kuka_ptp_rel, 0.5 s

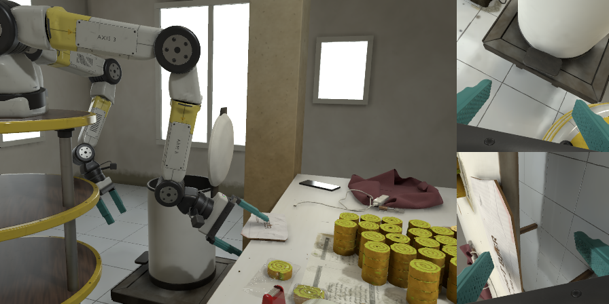R joints 21 86 -1 101 0 -69 82, 656 -307 576, 81 -25 -53, -50 16 -85, 110. L joints 43 87 -3 121 -32 -47 -49, 373 232 494, 41 -23 -88, -50 -87 0, 110. Camera 191 -1103 965, 43 89 -17, 90 -43 2

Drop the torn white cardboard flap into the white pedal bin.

R: PTP_REL {A1 1.98, A2 8.02, A3 0.07, A4 -3.91, A5 -4.71, A6 -22.37, A7 2.08}
R: GRIP(49.9)
L: PTP_REL {A1 -0.02, A2 0.01, A3 -0.02, A4 0.13, A5 0.04, A6 -0.14, A7 -0.07}
